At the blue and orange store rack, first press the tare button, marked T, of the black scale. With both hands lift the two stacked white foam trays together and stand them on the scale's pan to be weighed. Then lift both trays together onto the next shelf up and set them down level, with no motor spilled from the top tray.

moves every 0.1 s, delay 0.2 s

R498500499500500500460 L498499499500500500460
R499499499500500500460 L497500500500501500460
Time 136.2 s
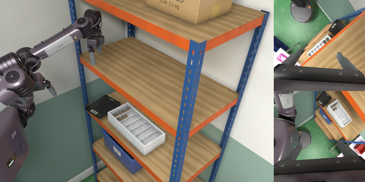C537 R405654446512592538598483510110e357641371 L447665542500600500514500599110e378642496

R501499498501500500460 L496501502501502501460
R505499497502499500500 L494503505502505503500
R509498497502498501460 L492505508503508505460
R513498496503498502460 L489507512503510507460
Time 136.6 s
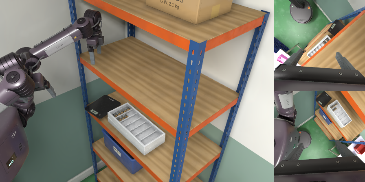C537 R406654446512591539598483510092e357642371 L446666543499600501517499599096e378641496

R516498495504498502460 L486508515504513509460
R518499495504498501460 L484509517504515510460
R518499495505498501460 L483508517503515511460
R517499496505498502473e514507497 L482508518503514511468
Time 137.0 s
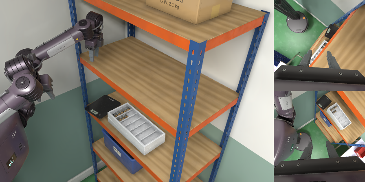C537 R413654444508590544598485513034e363644370 L442669549487599507534498594039e380642494

R518499496505498502500e513507498 L482507518503514511500
R518499497506498501500 L483507518502514511500
R518500498506498502500 L484506518502514511500
R518501499506498502500 L484506518502515512500
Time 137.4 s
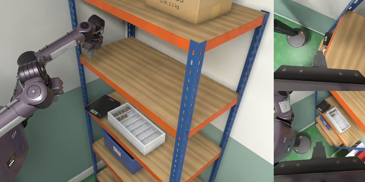C537 R422653443504586551598487515000e369647368 L435673558473595516555502584000e383644491

R518501499506498502500 L485505517502514512500
R517501499506499502500 L485505516501514512500
R516501500506499502500 L484504516501514512500
R515501501506499502500 L484503516501514512500
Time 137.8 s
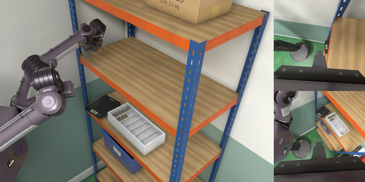C537 R431654443499581558598489517000e377651368 L428676566461588525571512570000e388646488

R515501501505499502500 L485503515500514512500
R515501502505499502500 L486504515499513512500
R515502503506500502500 L486504515499513512500
R514503503506500502500 L486504515499514512500
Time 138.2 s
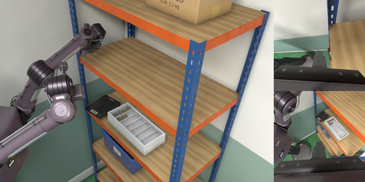C537 R439655444495576565598491518000e384656369 L422678574451580535581526553000e394650485

R514503503505500503500 L486503515499514512500
R514502504505500504500 L486502514498514512500
R514503505505500504500 L486503514497513512500
R513503506505501504500 L486503514497513512500
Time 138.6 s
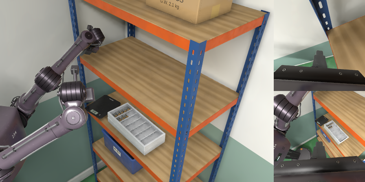C537 R447656446492570571598494517000e390661371 L417680581445571544583543534000e401656481

R512503507505501504500 L487503514497514512500
R511504507505501504500 L487503513497514512500
R511505507504501505500 L487503513497513512500
R510504507504501506500 L488503513496513511500
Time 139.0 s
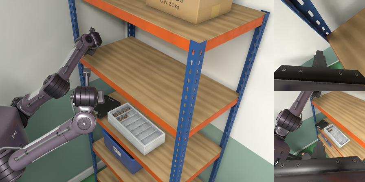C537 R454657449488564576599500516000e396666375 L412682588443563553579560514000e408664479

R509505508504502507500 L488504513496514511500e516522502
R507506509503502507500 L488504513497514511500e516524501
R506506509503502508500 L489505513497514511500e513522500
R504506509503502509500 L489507512496515511500e510519500
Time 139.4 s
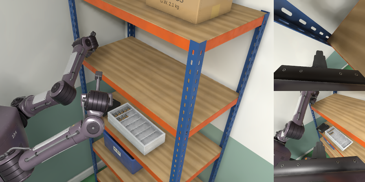C537 R459660453483558580599509514000e400671379 L407684595444556561568574494000e415673479

R502507509502502510500 L488509512496515510500
R501508508501502511500 L489511511496515508500
R499509507500502511500 L490514509495516506500
R498509507499503512500 L491517507495517505500
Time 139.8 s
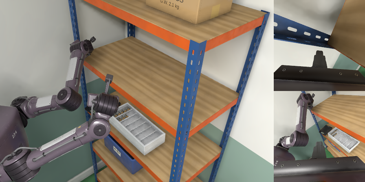C537 R462663458477552582597523512000e403676383 L403688601451551570551582476000e420682479

R497509506498503513500 L491518505495517505500
R497510506498503513500 L491519505496517505500
R498510507498503513500 L492519505498518504500
R498510507498503514500 L492518505501518503500
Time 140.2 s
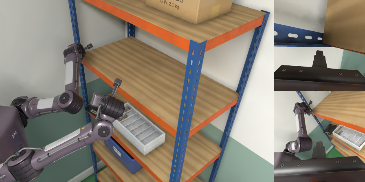C537 R462667461470548582591542508000e405679386 L399696604466553577535584458000e422686479

R497510506497503514500 L491516505503518503500
R497510505497504513500 L492518503504518504500
R498509505497504513500 L494521501504517504500
R499508504497504512500 L496522499504515505500e502510498
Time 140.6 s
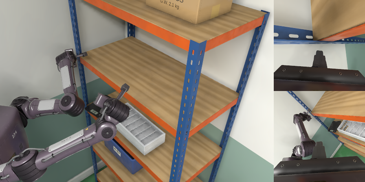C537 R463672465464545582580561502000e406682388 L396705607485550585517586452000e423690478

R499508504497503510500 L497523499503512506500e502510499
R498507503498503508500 L497519498502509504500
R498504501499502505500 L497512498501506503500
R497502498499501502500 L497505497
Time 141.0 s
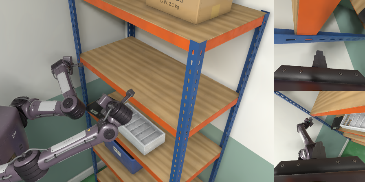C537 R463676468461542582568573495000e407684390 L395715607500545589500589455000e424694478

R496500498
R496499498500500500500
L499499499
hold
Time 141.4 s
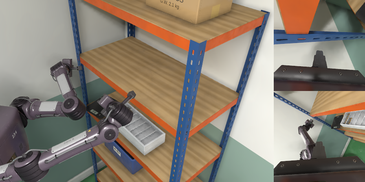C537 R464676468461541582565576493000e407685389 L395718607503545589497589455000e424695478

hold
hold
L497498498
hold
